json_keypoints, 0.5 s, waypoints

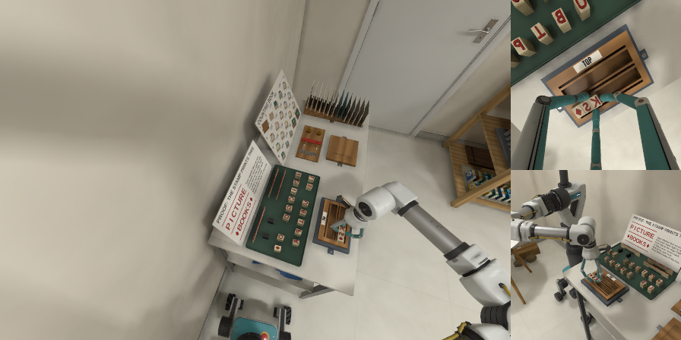R 538 -282 51, 7 -1 -100, 35 -94 3, 27, tips 0 -22 199, 14 8 198, -18 11 199. Camera 188 5 935, 53 11 -84, 20 -98 -1
{"arm": {"points": [530.1, -281.5, 170.3, 529.9, -260.6, 49.9, 546.2, -304.1, 51.3], "thumb": [0.0, -21.8, 198.9], "index": [14.0, 8.2, 198.3], "middle": [-17.9, 10.8, 199.5]}}

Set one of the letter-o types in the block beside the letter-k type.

{"arm": {"points": [530.3, -273.3, 191.1, 529.9, -251.8, 70.6, 546.8, -297.4, 72.2], "thumb": [0.0, -22.6, 198.8], "index": [17.3, 10.2, 198.4], "middle": [-19.7, 10.7, 199.3]}}
